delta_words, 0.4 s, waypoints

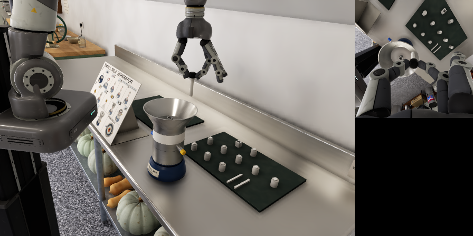R 67 235 846, 5 100 -1, 97 -5 -23, 18, tips 0 -22 175, 30 103 174, 0 19 177, -30 95 176. Base. Camera 620, 3 44 90, 100 -6 0

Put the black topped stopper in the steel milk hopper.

R left 64 down 9 near 39 tipleft 1 close 15t500510496i500505497m500484494r500500500 B500500500
